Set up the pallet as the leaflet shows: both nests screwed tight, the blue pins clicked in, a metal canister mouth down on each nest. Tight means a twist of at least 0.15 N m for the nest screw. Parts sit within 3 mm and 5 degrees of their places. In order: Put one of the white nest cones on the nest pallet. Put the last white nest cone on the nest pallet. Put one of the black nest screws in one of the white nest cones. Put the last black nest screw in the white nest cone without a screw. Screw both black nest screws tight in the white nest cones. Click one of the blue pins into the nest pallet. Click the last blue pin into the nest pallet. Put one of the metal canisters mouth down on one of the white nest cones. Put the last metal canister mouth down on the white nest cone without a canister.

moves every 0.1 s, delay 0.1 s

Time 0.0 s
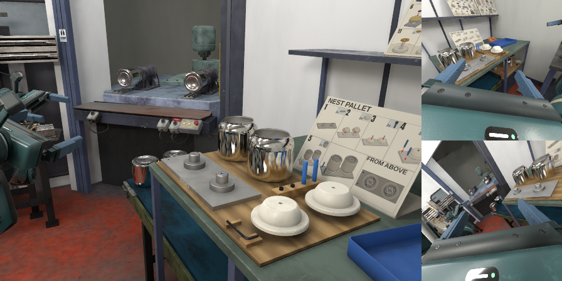C517 R423541411521506598590538478110e399584300 L379556516594508468467532411110e323626547

hold
R500499500e500499500 L500499500
R500495500e500495500 L500495500e500495500
R500489500e500489500 L500489500e500489500
R500484500e500484500 L500484500e500484500
R500480500e494475498 L500480500e500480501
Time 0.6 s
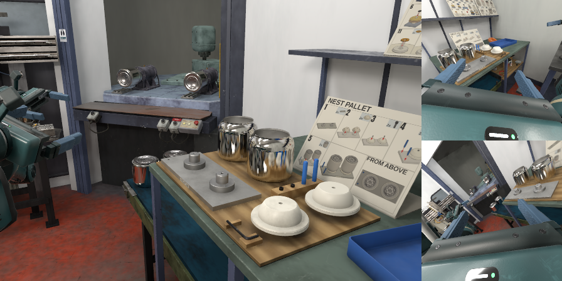C517 R423538411521506598590538478110e399582300 L379553516594508468467532411110e323623547

R500476501e477458493 L500476500e499476503
R500476501e479460494 L500477500e499476502
R500478500e491471498 L499478500e500478501
R501479500e499479500 L501480500e500480500
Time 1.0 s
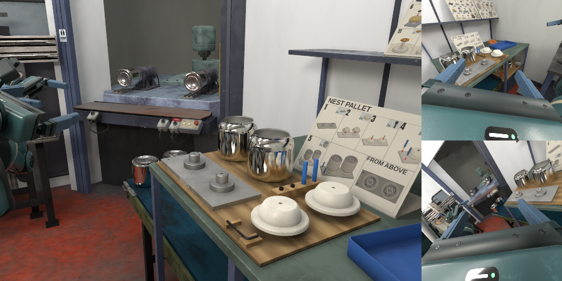C517 R423528411521506598590538478110e392567298 L378543516594508468467532411110e322613548

R500481500e503483501 L500482500e500482499
R500481500e500482500 L500481500e500482500
R500481500e500481500 L500481500e500481500
R500481500e498479500 L500480500e500480500
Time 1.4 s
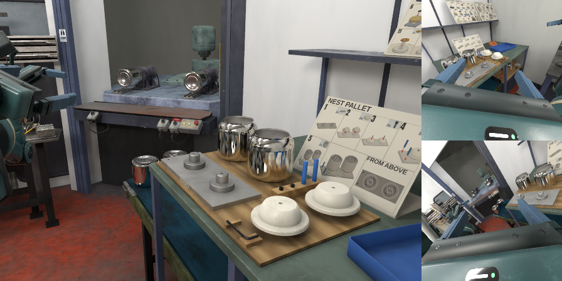C517 R423519411521506598590538478110e392558298 L379534516594508468467532411110e322604548

R500481500e502482500 L500481500e500481499
R500480500e503482501 L500481500e500481499
R500480500e499479500 L500480500e500480500
R500479500e498477500 L500479500e500479500
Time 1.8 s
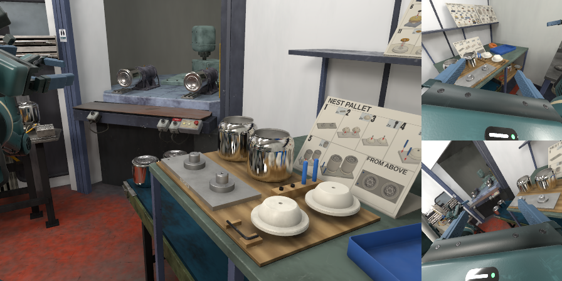C517 R423510411521506598590538478110e393549298 L379526516594508468467532411110e322595548

R500478500e499477500 L500478500e500479500
R501478500e500478500 L500479500e500479500
R500481500e502482500 L500481500e501481500
R500481500e500481500 L500480500e500481500
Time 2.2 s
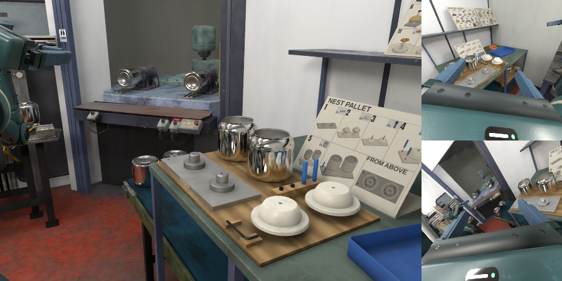C517 R423501411521506598590538478110e392539298 L379516516594508468467532411110e322586548

R500479500e499478500 L500480500e500480500
R500481500e502482500 L500481500e500481499
R500484500e518497504 L500484500e501484497
R500488500e527507508 L500488500e502489496
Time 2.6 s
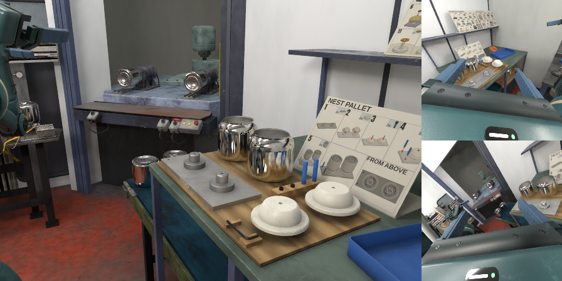C517 R423492411521506598590538478110e392531298 L378507516594508468467532411110e322577548

R501493501e515503505 L501493500e501494498
Re502499501
hold
hold
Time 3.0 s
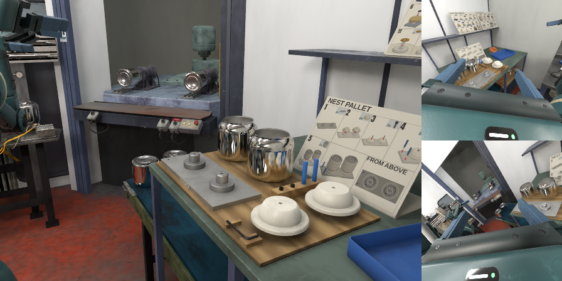C517 R423489411521506598590538478110e399532300 L379504516594508468467531411110e323574547

R500500499
hold
B502501501
B508504503
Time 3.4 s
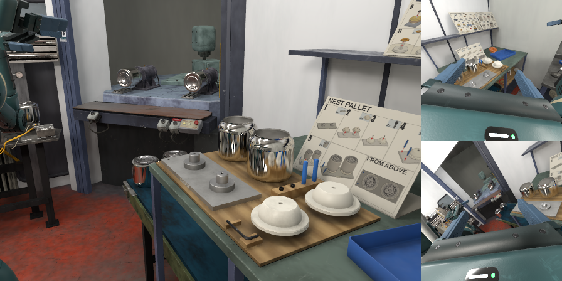C517 R423489411521506598590538478110e400533300 L379504516594508468467531411110e323574547

B517508506
B527514510
B536519513
B543522516
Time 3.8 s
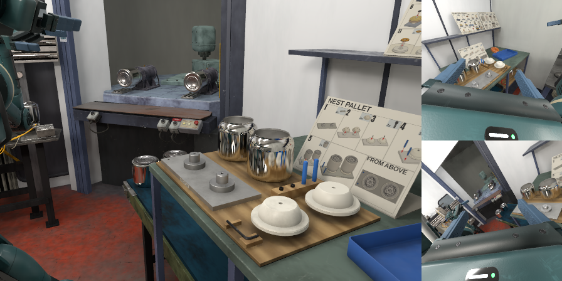C517 R429488417519506598590538480110e408533307 L382504522595508469468532411110e326574552

B549525518
B554528520
B556530521
B557530522
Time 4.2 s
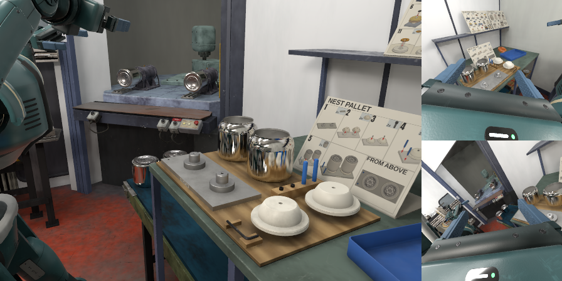C517 R446489439514506599591538485110e431533328 L394504541596508475473532409110e336574568

B556529521
B553527520
B548525518
B542522516
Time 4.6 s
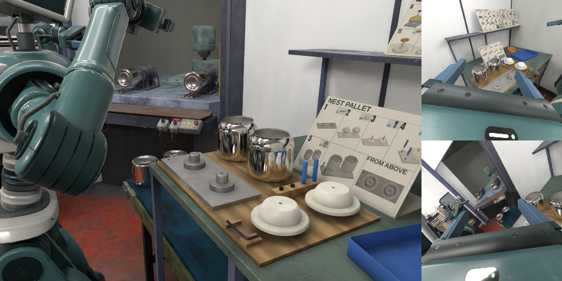C517 R465489467507506600592538491110e457533354 L407504565598508481479531407110e347574587

B534518513
B526513510
B517508506
hold
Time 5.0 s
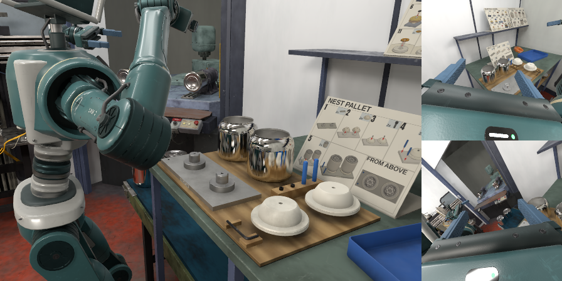C517 R476489485503506600592538495110e473533371 L413504580599508485483531407110e353574600

hold
L498499498
hold
hold
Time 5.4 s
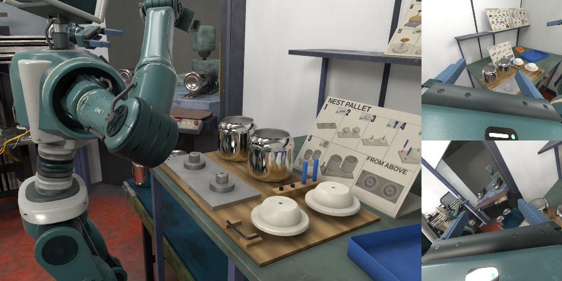C517 R477488486503506600592538495110e474533373 L413504581599508485484532407110e353574601

hold
hold
R503508496499500502460 L501503505495499500460
R509516491499502505460 L503506510490499501460
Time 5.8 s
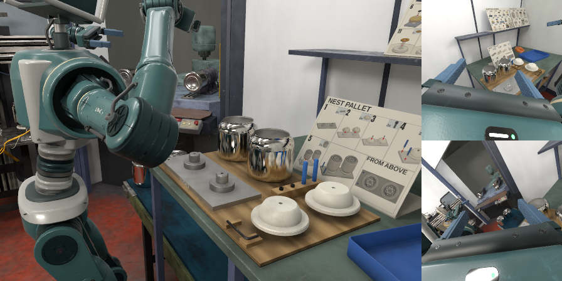C517 R477489486503506600592538495110e474533373 L414504581599508485484532407110e353574601

R518526483499503509460 L506510517482498501460
R523536476499504512460 L507514524475496501460
R526542474498505514460 L509519526471495502460
R525543474497505514460 L511524524471496503460
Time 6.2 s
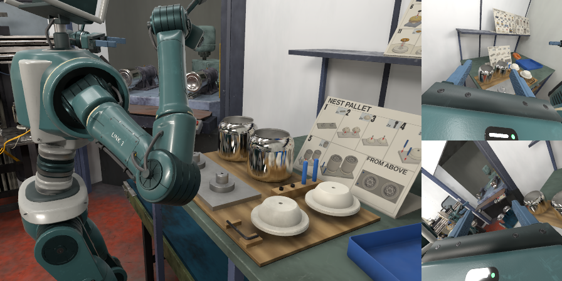C517 R484500479506508600586550491081e482560384 L416508589599506487487505401080e353580597

R525544473497505514460 L515529520470496505460
R526545473497505514463 L520533517470496506462
R526544473497505514500 L525535513472497507500
R525543474497505514500 L529535508474499508500
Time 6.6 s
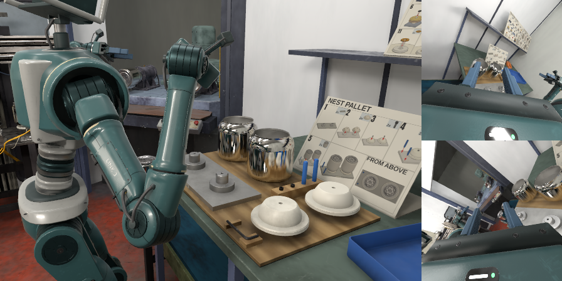C517 R496519467512512599572567483045e470583392 L423521598599508490494460409044e351588588

R525543474497504514500 L534533503478501509500
R525543474497504513500 L538530498482503509500
R525543474497505514500 L542527493487505510500
R526544473497505514500 L543522488492507510500
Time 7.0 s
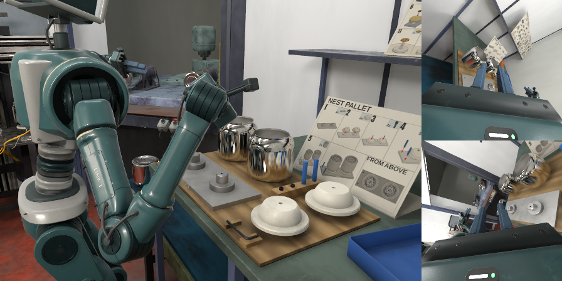C517 R507539455515518597555580477026e458592394 L438536600597517484500430428024e350589585

R526544473497505514500 L543519483497508511500
R525543474497505514500 L543518479501508512500
R523539476498505513500 L538516480505507512500
R520534479498504511500 L532514483508506511500
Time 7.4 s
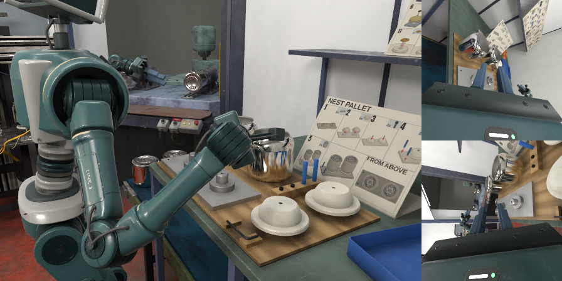C517 R518558443517525595534589470026e451594393 L458545593590532471505426433024e353578598

R518532480498503510500 L528514485509505511500
R518532480498504510500e503497497 L524516490512504512500
R519532480498504510500e504497498 L521517495515503513500e537485515
R519533480498504511500e506495496 L519518499517502514500e545498509
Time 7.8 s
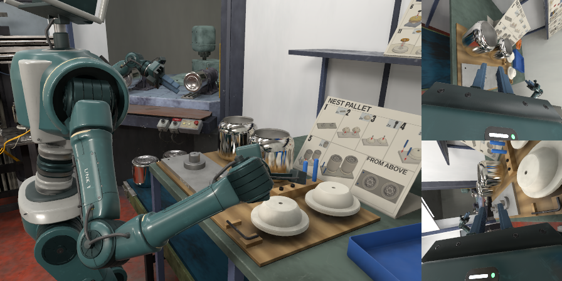C517 R527573433518530594517593467026e451593391 L470553586581552471513437423024e361562610

R521537477497504512500e509493495 L516520508520500515500e545498506
R521541477497504512500 L511522518523497517500
R516542482498504509500 L504522530524494517500
R510542489499503505500 L498520536523492516500
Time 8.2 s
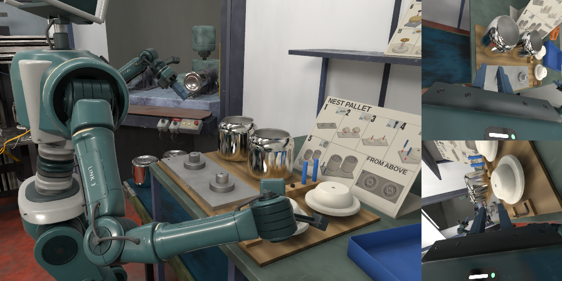C517 R536590423517536592499593464026e455590389 L477562590565575490525467409024e380560613

R504533495 L496514531519494512500
R501522499499501501500 L497508521513496507500
R500510500 L498504510
R500502500500500500500 L499501502501499501500
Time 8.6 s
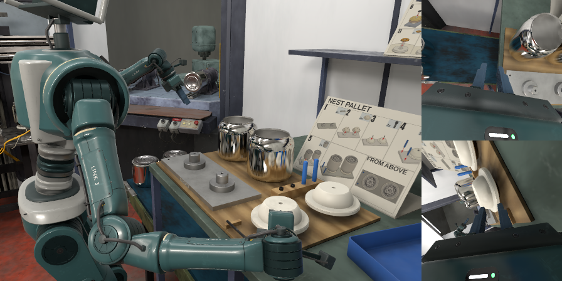C517 R539604420518537591493593463026e456590390 L476569603550584519537499407024e386558614

hold
hold
hold
R503506503 L500500500
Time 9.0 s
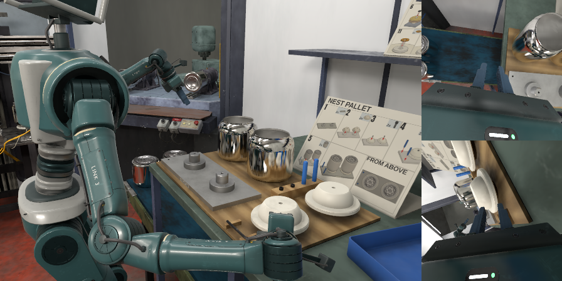C517 R539605420518537591493593463026e456590391 L476569604549585520538500407024e387558614

R506512507
R507514510501499500500
R507512511
R505507512501500500500
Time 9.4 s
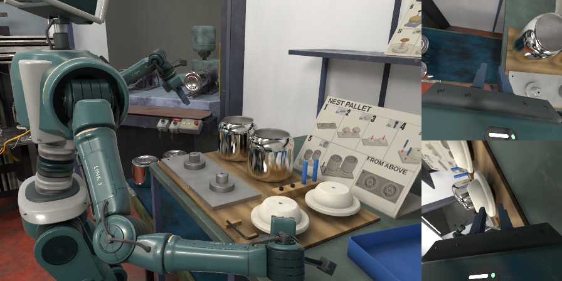C517 R541609423517537591493593464026e458591392 L476569604549585520538500407024e387558614

R503502512
R502501511
R502500509
R501497507504500499500
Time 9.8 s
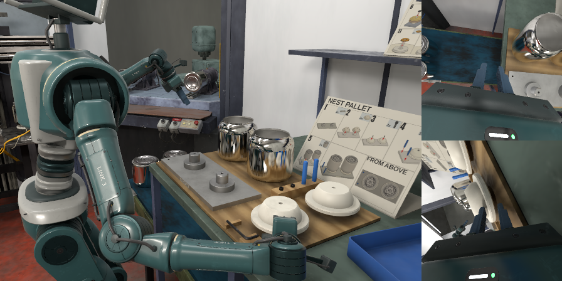C517 R542611428517536592493593465026e459592395 L476569604549585520538500407024e387558614

R501494506508500498500
R501494504510500498500
R501493504509500498500e502505510
R501493505507500499500
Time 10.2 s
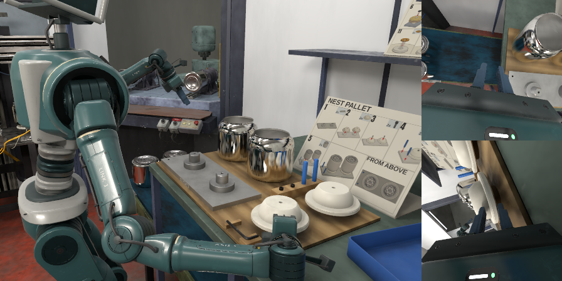C517 R543609430518526595495596474027e460594397 L476569604549585520538500407024e387558614

R501495504505500499500
R500498502503500500473
hold
hold
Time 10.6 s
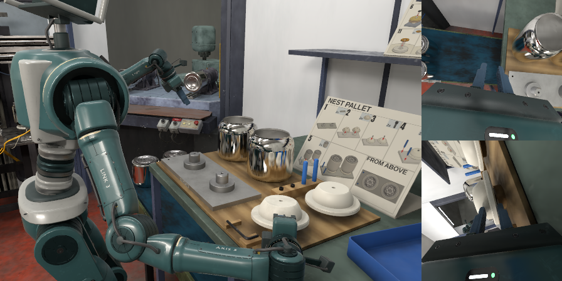C517 R543608432518519597496598482022e461595400 L476569604549585520538500407024e387557614

hold
hold
hold
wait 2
Re498497494
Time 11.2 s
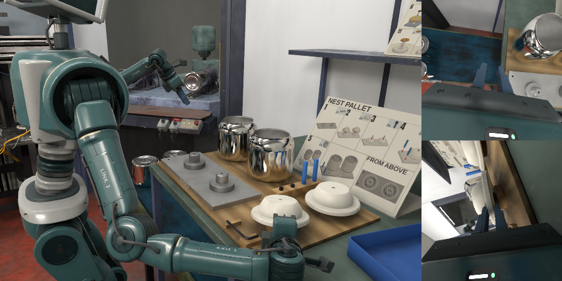C517 R543607432518518597496598482014e461595400 L476569604549585520538500407024e387557614

Re495490482
Re495483474
R500500500499500500500e497480473
Re499478474
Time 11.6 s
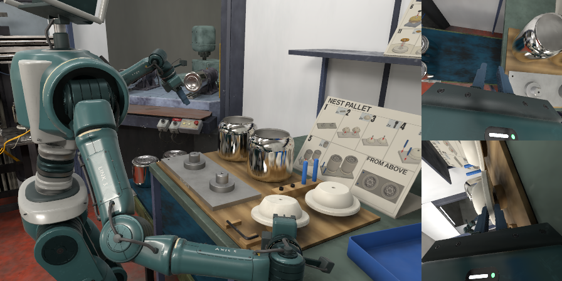C517 R543607432518517597497598483014e459591393 L476569603549585520538500407024e387558614

Re501476476
Re503474478
Re505474481
R499500500500500500500e506477485
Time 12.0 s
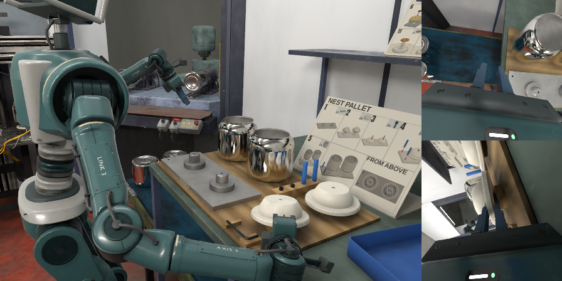C517 R543607432518517597497598483014e460581383 L476569603549585520538500407024e387558614

R499497500503500500500e504488493
R500491499506499499500
R500482499510499497500
R499476500513500497500
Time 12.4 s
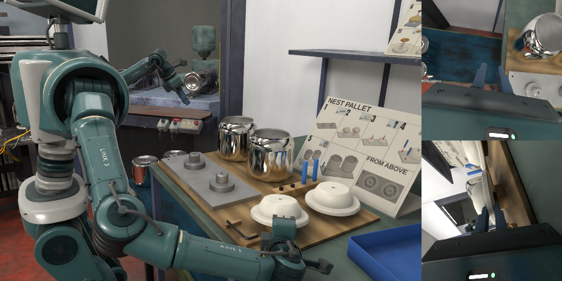C517 R543606432518514597497599486014e461576380 L476569604549585520538500407024e387558614

R496471505512501498500
R492471513509501499500
R482481527506501499500
R474491539504501499500
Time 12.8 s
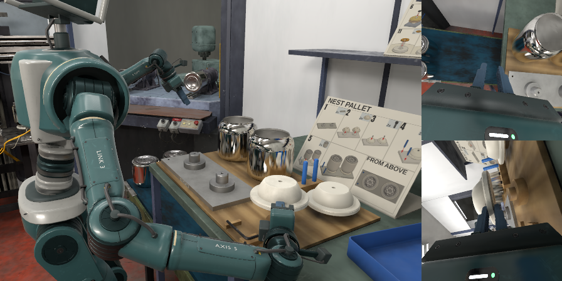C517 R541595434519500598500600500014e458577379 L476569604549585520538500407024e387557614

R471496545503502499500
R470497548502502499500
R468498549502501500500
R468498548502501500500
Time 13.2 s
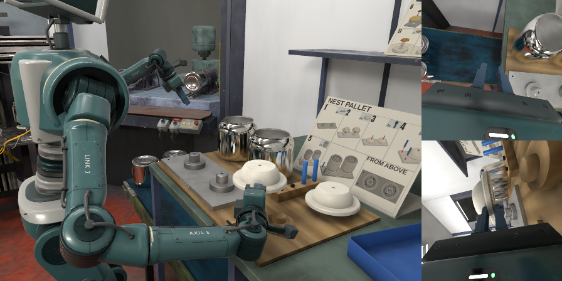C517 R530593454523498597501600502014e446580378 L476569604549585520538500407024e387557614

R468497548502502499500
R468497549502502499500
R469498549
R469498549501501499500
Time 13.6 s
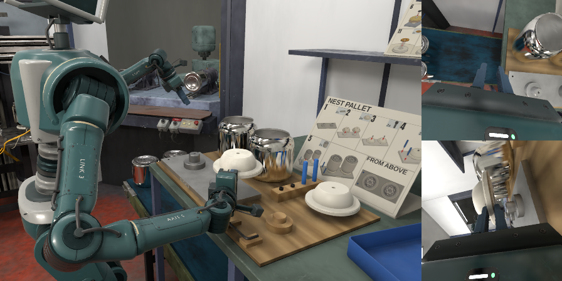C517 R516593475526497596500600503014e440584380 L476569604549585520538500407024e387557614

R468497550501502499500
R468497549502502499500
R469497548502501499500
R469497547502501499500
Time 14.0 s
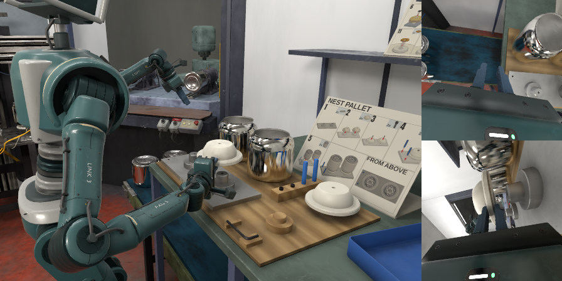C517 R503593497530498595501600502014e442588384 L476569604549585520538500407024e387557614

R469498546502502499500
R469500543502504499500
R470502535501507499500
R472504528501509499500
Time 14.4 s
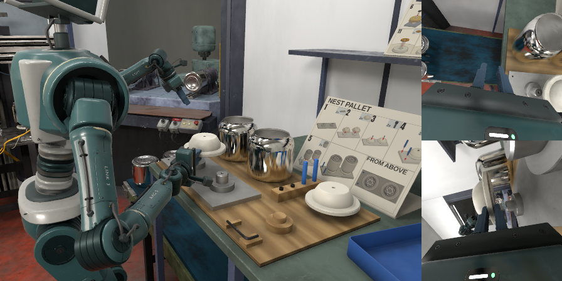C517 R490594517535497594500600503014e450594393 L476569604549585520538500407024e387557614

R476503522502509499500e472522527
R482502515502507499500e473516521
R490500508e482509511
Re492503504
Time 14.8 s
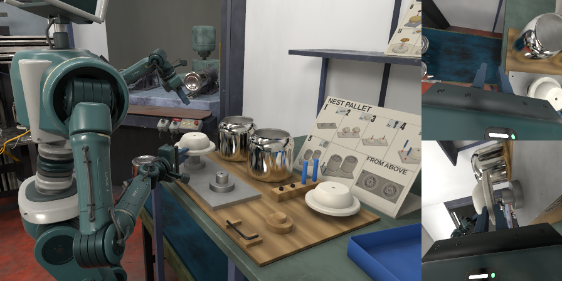C517 R480596526548498588501600502014e441603404 L476569604549585520538500407024e387557614

hold
R500497500502500498500
hold
hold
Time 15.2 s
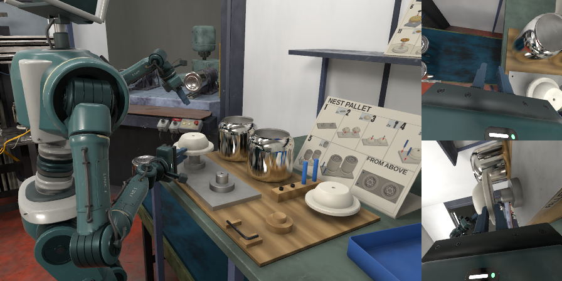C517 R480597527548497588501600503014e440603404 L476569604549585520538500407024e387557614

R502503501502500500500
R503507502502500501500
R502508502
R500506501
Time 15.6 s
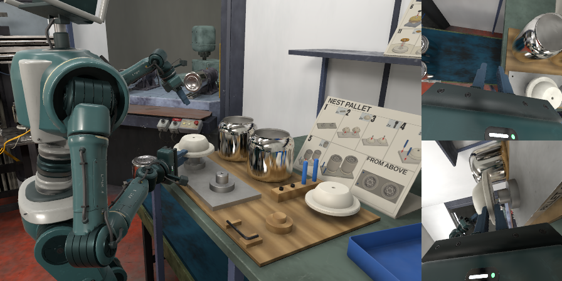C517 R480599527548497588500600503014e438604405 L476569604549585520538500407024e387557614

R500507500
R500506500
R500506501
R500506501
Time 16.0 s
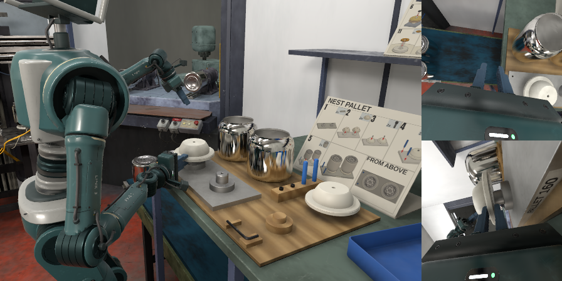C517 R480603527548497588500600503014e431605407 L476569604549585520538500407024e387557614

R500503501
hold
hold
hold
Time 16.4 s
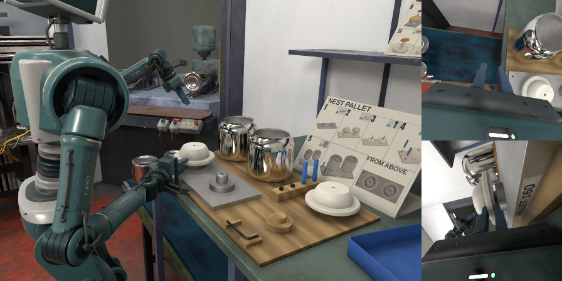C517 R480606527548497588500600503014e424605410 L476569604549585520538500407024e387557614

R499494502500501500500
R498497502496500501514
R500498501497499500513
hold
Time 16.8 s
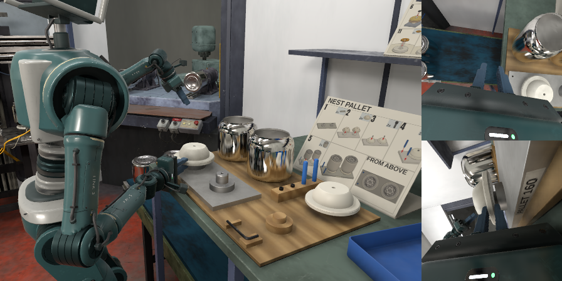C517 R480606528548501587499600500018e434605407 L476569604549585520538500407024e387557614

R499499500500500500500
hold
R500500499499500501500
R499502498496500502500
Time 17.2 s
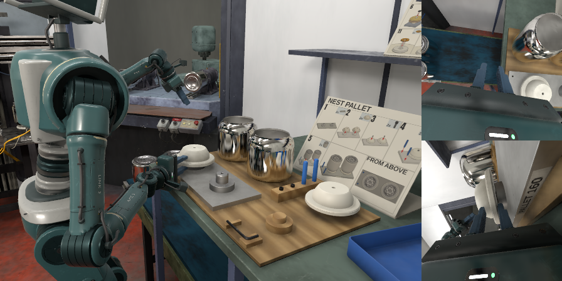C517 R480606528548502588499600499027e435604406 L476569604549585520538500407024e386557614

R498503495494500503500
R496504492494500503500
R493500488496499502500
R493495485
